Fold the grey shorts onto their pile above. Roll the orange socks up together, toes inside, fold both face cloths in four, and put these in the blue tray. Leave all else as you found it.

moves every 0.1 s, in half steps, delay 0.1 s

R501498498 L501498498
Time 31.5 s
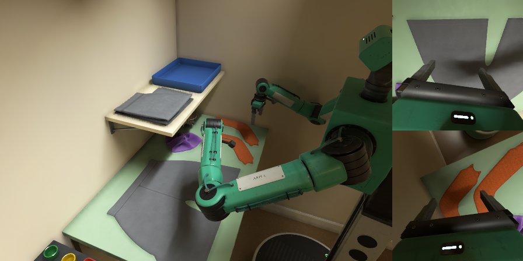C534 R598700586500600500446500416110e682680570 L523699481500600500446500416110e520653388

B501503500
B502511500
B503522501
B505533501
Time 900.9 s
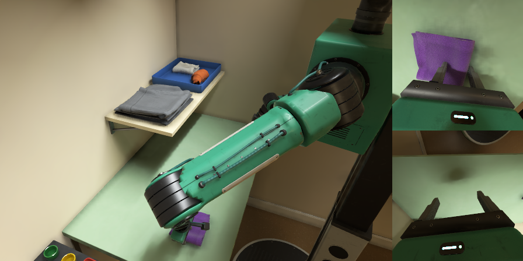C534 R579688523474596506479501402096e686641525 L496730409512595529465531412052e493599344

L509502512511502497500
L508500509511502497494
L507502511
hold
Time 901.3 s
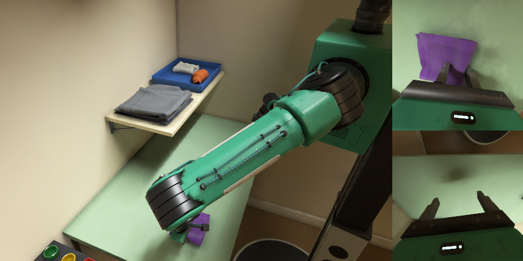C534 R579688523474596506479501402096e686641525 L497730410514593534465537414040e494600343

L505500507503500499500
hold
L505502507504500498493
L507500508508500498500
L507498504511500497493e514512483
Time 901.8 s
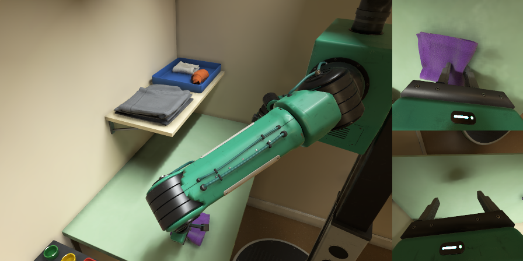C534 R579688523474596506479501402096e686641525 L497730411515593535465538414034e495601343

L508498507512500495500
L504496505512500495493
L504498505512500495500
L503498502512500495493
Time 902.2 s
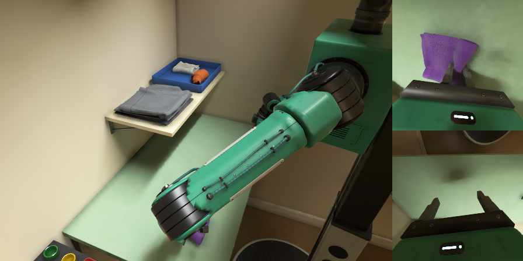C534 R579688523474596506479501402096e686641525 L498730412517589542466546418021e498604338

L504496505512500495500
L504496505511500497493
hold
L502500501503500499500
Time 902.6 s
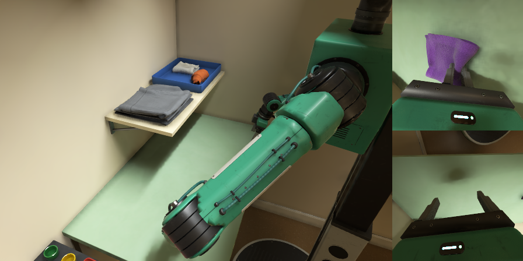C534 R579688523474596506479501402096e686641525 L498730413520585549468553422017e504608333

hold
L503500499500500500493
L503498499500500500504
hold
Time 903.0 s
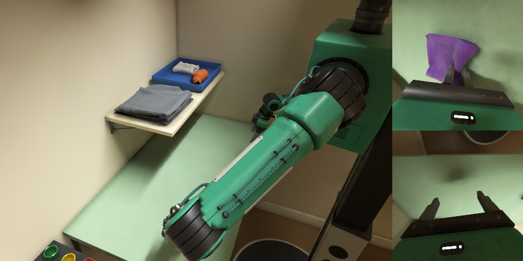C534 R579688523474596506479501402096e686641525 L498730413521584551469555422016e505609333

hold
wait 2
L502490504
L503480506499500502500
L505468507
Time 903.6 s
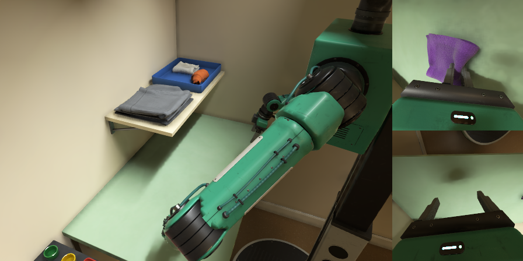C534 R579688523474596506479501402096e686641525 L498729413521584551469555422017e505609333

L506460510497500501500
L506456513e473460507
L507456516497500501500e472460509
L507458516497500501500e474462508
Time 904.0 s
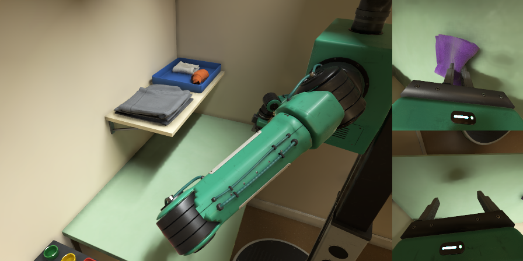C534 R579688523474596506479501402096e686641525 L499722415520585549468553422016e500601333

L507458516497500501500
L509458517496500502500
L511458518495502501500
L510458519495502501500
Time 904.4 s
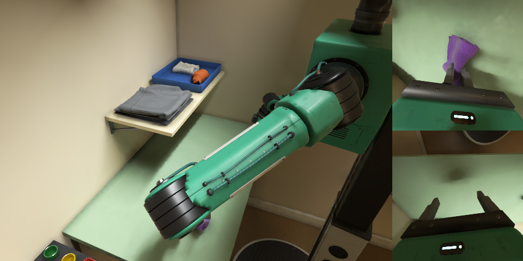C534 R579688523474596506479501402096e686641525 L500713418519586548468551420016e495593335

L509458517495500501500
L506458513
L506458510497500501500
L503456506496498502500
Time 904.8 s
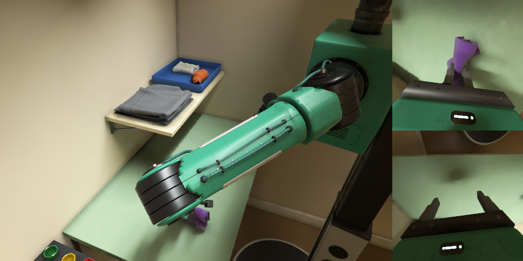C534 R579688523474596506479501402096e686641525 L502705422518588544467548419016e492587336

L502454504
L501454505499498502500
L501454505499498502500e500474488
L500454504499498502500
